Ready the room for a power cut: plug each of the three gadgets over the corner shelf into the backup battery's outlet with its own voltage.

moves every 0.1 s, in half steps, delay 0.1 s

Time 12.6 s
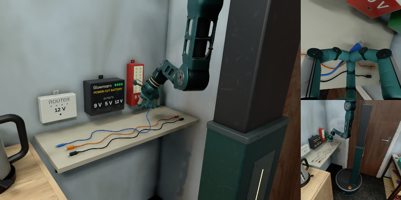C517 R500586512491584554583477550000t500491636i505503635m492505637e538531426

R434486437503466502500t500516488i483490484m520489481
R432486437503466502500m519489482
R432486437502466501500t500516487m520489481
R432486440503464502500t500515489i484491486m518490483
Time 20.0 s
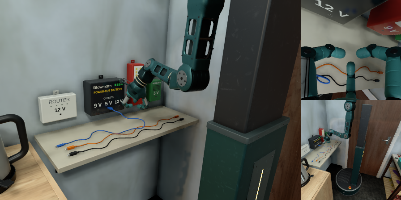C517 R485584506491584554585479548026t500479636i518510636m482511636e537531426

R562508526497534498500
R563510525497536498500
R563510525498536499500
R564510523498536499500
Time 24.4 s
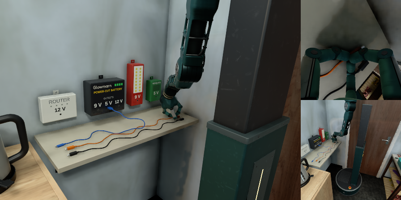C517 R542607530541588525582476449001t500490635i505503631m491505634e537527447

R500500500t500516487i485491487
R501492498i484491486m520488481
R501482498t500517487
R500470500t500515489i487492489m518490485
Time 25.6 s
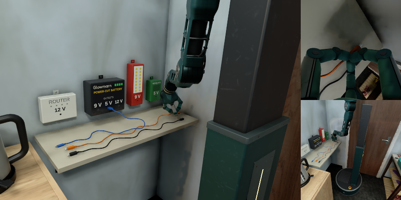C517 R542601530541588525582476449000t500491636i505503633m491505636e538528444

hold
hold
hold
hold
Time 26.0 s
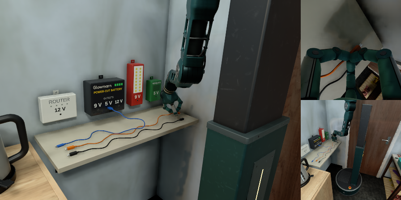C517 R542601530541588525582476449000t500491636i505503633m491505636e538528444

hold
hold
hold
R502474494500496500500t500513490
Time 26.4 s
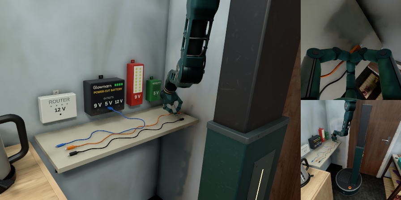C517 R542601530541588525582476449000t500491636i505503634m491505636e538528444

R501450488500492500500
R489452488503480500500
R476468488504470498500t500515489i486492487m518489484
R468482490504464498500t500517487i484491484m520488481
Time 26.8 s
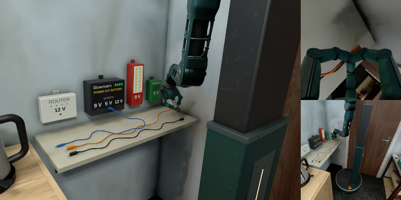C517 R540592528538587530588477457000t500491636i505503634m491505636e538529439

R466490493504464498500t500514490i487493489m517490486
R467492494506464499500
R467492494504462501500m517490485
R469490495503462500500i487492488
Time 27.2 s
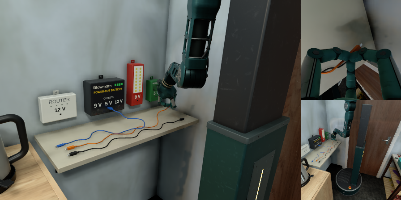C517 R533590527529586543596477482000t500491637i505503634m491505637e538530434

R470490494503464500500t500515488i486492486m518490483
R470490494503464500500t500515489i486492487m518490484
R470490494503464500500t500514489i487492488m517490485
R470490494503462500500t500516487i485491485m519489482
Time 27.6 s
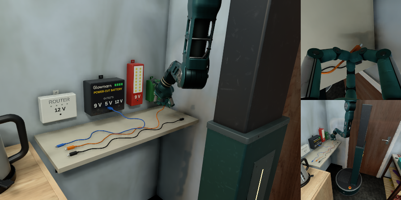C517 R526587526516584551597476509000t500491637i505503634m491505637e538530432

R470490494503462500500t500514489i487492488m517490485
R471488497504464501500t500516487i485491485m519489482
R469490495504464501500t500515488i486492486m518489483
R469492495503464500500t500514489i487492488m517490485
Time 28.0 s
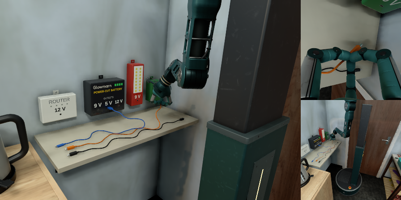C517 R519585525501583556591475534000t500491637i505503634m491505637e538530433

R469492495503464500500
R469492495503462500500
R469490495503462500500m517490484
R471490497503464500500t500515488i486492486m518489483
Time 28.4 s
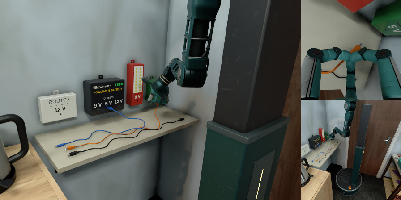C517 R511583524486581557577474558000t500491637i505503634m491505637e538530435

R469492495503464500500t500514489i487492487m517490484
R468492497503464500500
R470492498503464500500
R470496498503464500500
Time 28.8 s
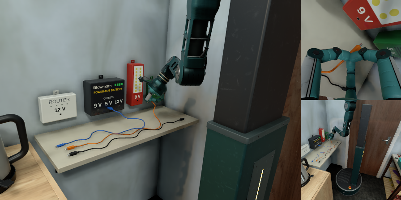C517 R504581523471580553559472576000t500491637i505503634m491505637e538529440

R468504500503466500500
R472524505503474500500
R480538508502486501500
R489526505500494500500
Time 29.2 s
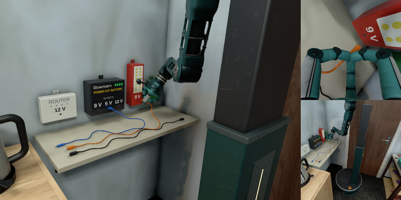C517 R498584523460579547541470586000t500491637i505503634m491505637e536528446

hold
R500500500
hold
R499500502
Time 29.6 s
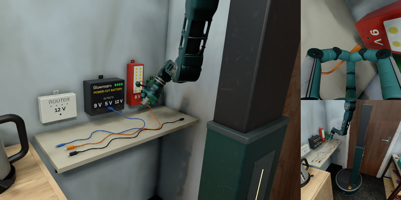C517 R497586524459579546539470587000t500491637i505503634m491505637e536527447

R494498508502502501500
R488496514
R485496514
R488498514
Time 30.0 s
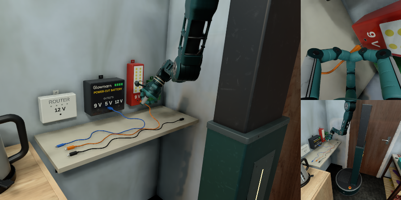C517 R495586526459578547540469586000t500491637i505503634m491505637e535527449

R490500510
R493500507
R497500505
R499502504
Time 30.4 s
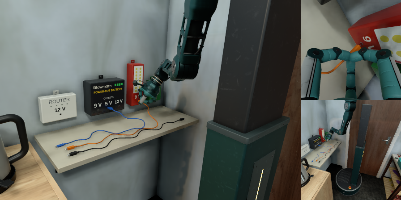C517 R493586528459578547540469586000t500491637i505503634m491505637e534526451

R499502504
hold
R497500505
Rt500516487i485491485m519489482
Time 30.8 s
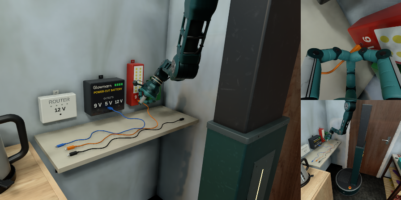C517 R493586528459578547540469586000t500491637i504503634m491505637e534525452

R497500505t500518485i483490482m521488479
Rt500519484i481489480m523487476
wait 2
R494500508
R491500513
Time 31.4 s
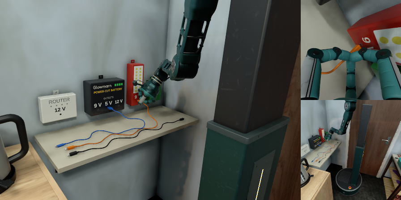C517 R493586528459578547540469586000t500491637i504503634m491505637e534525452

R487500518
R483498520
R483500520
R483498525
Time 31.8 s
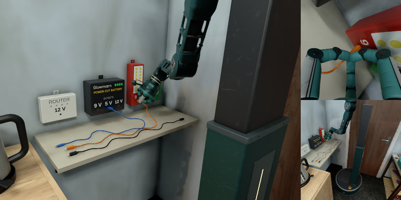C517 R491586529460579546540470586000t500491637i504503634m491505637e533524454

R483498525m523487477
hold
R486500520
R491498516
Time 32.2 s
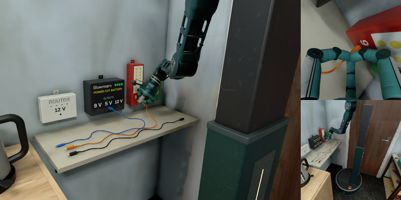C517 R491586529460579546540470587000t500491637i504503634m491505637e533524455

R494498513
R497500508
R500500503
R503500500
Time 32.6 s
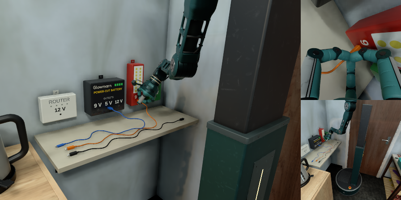C517 R491586529459579547540470586000t500491637i504503634m491505637e533525454

R503500500
Rt500518485i482490482m522488478
Rt500515489i486492487m518490484
hold
R503500500t500515488m518490483
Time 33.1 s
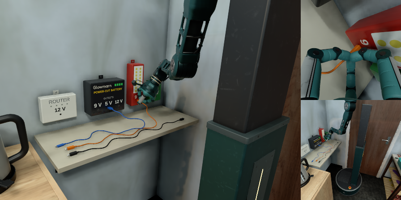C517 R492586529459578547540469586000t500491637i504503635m491505637e534525453

Rt500509491i492495491m512493488
R504500498t500497497i504502498m500500495
Rt500489501i513507502m492505499
Rt500487502i513508503m490506501
Rt500489501m491505502
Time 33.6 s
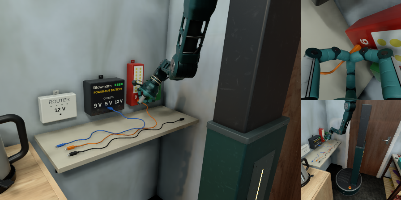C517 R492586529460578547540469586005t500488636i508504633m490506634e534525453

Rt500496499
Rt500500499m499501500
Ri502501500
Rt500501500
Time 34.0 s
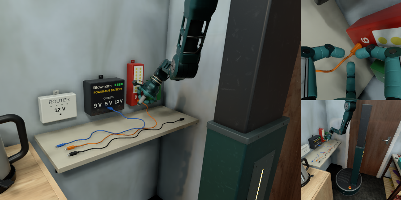C517 R492586529459578547540469586025t500478637i517510636m481511636e534525453

R498498499i503502501
R504488491
R508476479501498498500
R498466454500488497500i501500500
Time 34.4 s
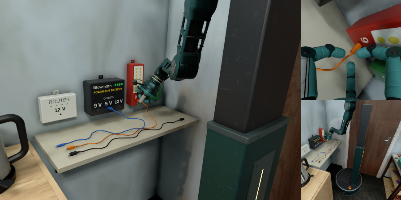C517 R493584528459578547540469586026t500479637i519511637m482511636e534525452

R479464432501478496500i499500500
R461472424500470493500
R449484423500466493500
R442490425501464496500
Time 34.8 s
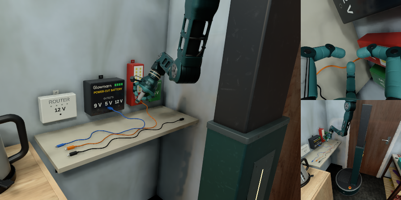C517 R487577513455580540523467592026t500479637i519511637m482511636e534528443

R440494426501464496500
R439498427501464496500
R439500427502464497500
R439500427504464498500
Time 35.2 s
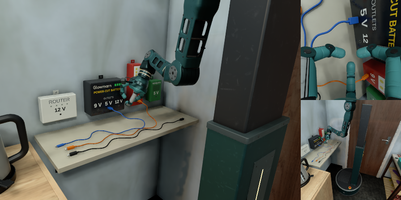C517 R474577497449581528497466594026t500479637i518511637m482511636e532529438

R439504427503464500500
R439508427503462500500
R443510428501462498500
R452516432501464496500
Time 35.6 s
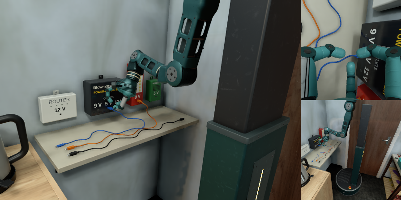C517 R461578480444581516471463588026t500479637i518511637m482511636e529529436

R459524440502466494500
R467532445501466491500
R476538451499466487500
R480542459498466486500
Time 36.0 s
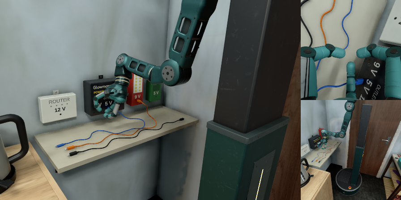C517 R452584467447585502447465577026t500479637i518511637m482511636e524528436

R483544466497468483500
R484542474497468483500
R486538478497470483500
R490530483496476485500
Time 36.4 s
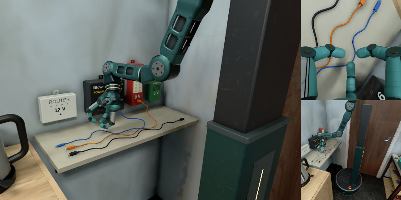C517 R449593460459590489426474562026t500479637i518511637m482511636e515525439

R494520488496484488500
R496510495497492493500
hold
hold
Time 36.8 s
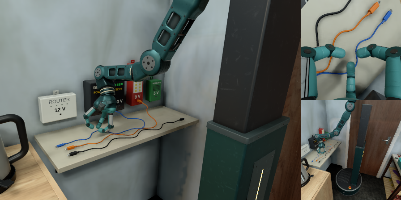C517 R448597457467593483418481555026t500479637i518511637m482511636e506521443

R500498500500500500500
B501500501
R500500500 B505500510
B514500527
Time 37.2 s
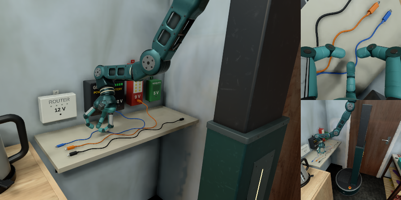C517 R448597457467593483418481554026t500479637i518511637m482511636e506521443

B524501545
R494502501 B530502557
R493504502 B533502561
B532502557
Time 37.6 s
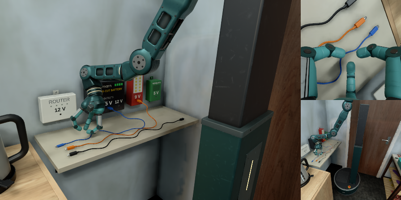C517 R434597450469593478411481542026t500479637i518511637m482511636e496521444

B526501548
B517501533
B508500515
R507496499
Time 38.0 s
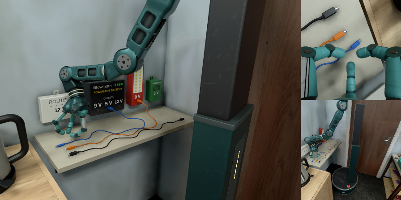C517 R422598442473593474407481531026t500479637i518511637m482511636e483521444

hold
hold
hold
hold
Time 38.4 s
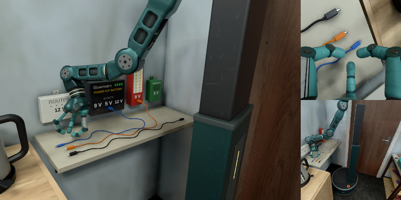C517 R424597442473593474407481531026t500479637i518511637m482511636e483521444

hold
hold
hold
R494514499
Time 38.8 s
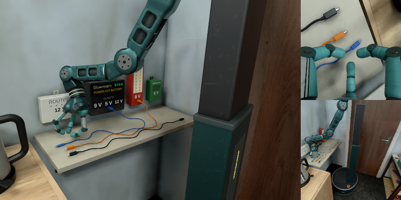C517 R423597442473593474407481531026t500479637i518511637m482511636e483521444

R486530501
R482540500
R480540498
R486534496
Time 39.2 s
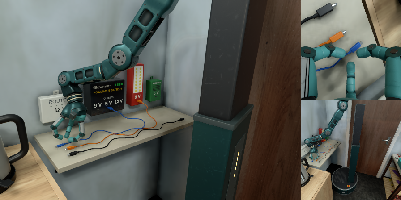C517 R421603442473593474407481531026t500479637i518511637m482511636e478518445

R493522495
R499510498
R500504500
Rm500500501
